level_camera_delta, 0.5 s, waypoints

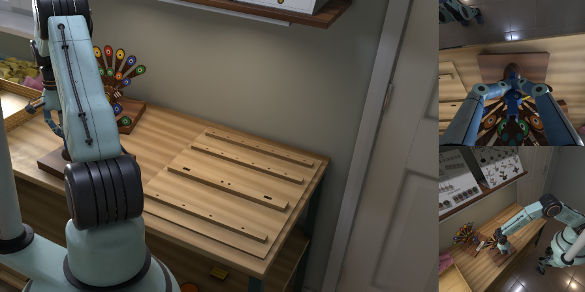R -438 751 1174, 2 100 -1, -44 2 90, 2, tips 0 -7 145, 6 1 145, -12 7 146. Base. Camera 919, 2 56 83, 100 -3 0

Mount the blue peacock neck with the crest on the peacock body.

R500503499500500500510t500517489i477488482m523487484 B500500500
